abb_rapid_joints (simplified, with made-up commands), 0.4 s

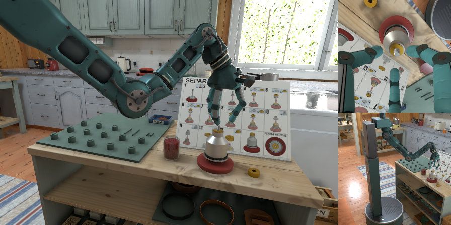R joints 36 41 92 -23 -97 -156, 475 -360 168, -1 -2 -100, -33 95 -2, 46, tips 0 -32 152, 27 16 152, -27 16 152. Torso joints 628. Base. Camera -102 -421 340, 89 37 -28, 39 -92 3
MoveAbsJ [36.3,40.6,92.4,-23.0,-96.8,-155.9], v10, fine, tool0;
g_MoveTo 46.1;
Set_thumb [0.0,-31.6,152.4];
Set_index [27.2,15.7,152.3];
Set_middle [-26.9,15.5,151.9];
Set_torso [628.3];
Set_base [0.0,0.0,0.0];

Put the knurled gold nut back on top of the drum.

MoveAbsJ [40.3,44.5,77.6,-21.8,-87.3,-152.2], v150, fine, tool0;
g_MoveTo 45.9;
Set_thumb [0.0,-31.0,152.4];
Set_index [27.2,15.8,152.2];
Set_middle [-26.9,15.7,151.9];
